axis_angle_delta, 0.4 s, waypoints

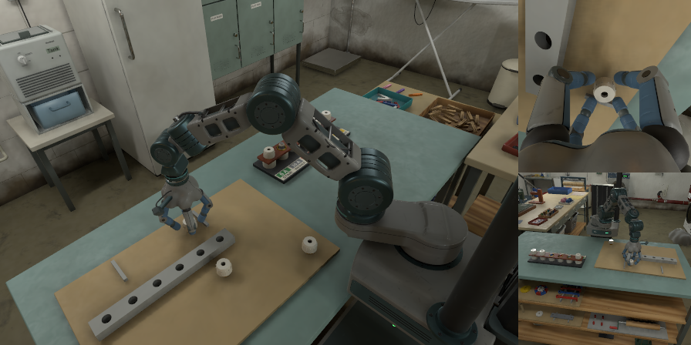R 593 317 49, 0 0 -100, 91 -41 0, 49, tips 0 -34 157, 34 0 157, 0 34 158, -34 0 157. Base. Camera -38 634 771, 56 -53 -64, -72 -69 -4

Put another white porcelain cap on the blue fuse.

position: 0.1 0.0 0.0; rotation: 0.59 -0.76 -0.28 0.1; gripper: 3.9; thumb: 0.0 0.5 0.0; index: -0.5 0.0 0.0; middle: 0.0 -0.5 0.0; ring: 0.5 0.0 0.0
base: 0.0 0.0 0.0
